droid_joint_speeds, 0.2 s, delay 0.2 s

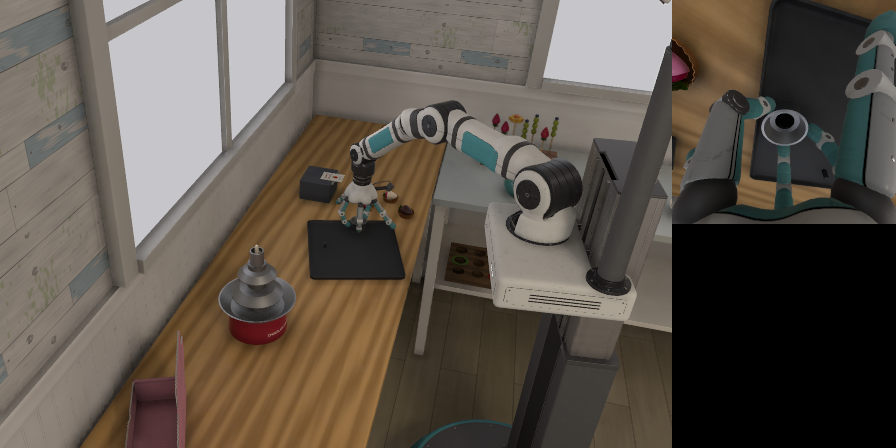R joints 50 81 50 0 49 -109, 502 -529 812, 0 0 -100, 51 86 0, 52, tips 0 -30 147, 110 -36 132, 21 29 147, -21 29 147, -112 -36 129. Torso joints 813. Base. Camera 398 1378 2004, 8 -84 -53, -99 -12 5

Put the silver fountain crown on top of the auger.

[0.00, 0.00, 0.00, 0.00, 0.00, 0.00, 0.80, 0.000, 0.003, -0.008, 0.000, 0.000, 0.000, -0.004, -0.005, 0.000, 0.004, -0.005, 0.000, 0.000, 0.000, 0.000, 0.000, 0.000, 0.000, 0.00]
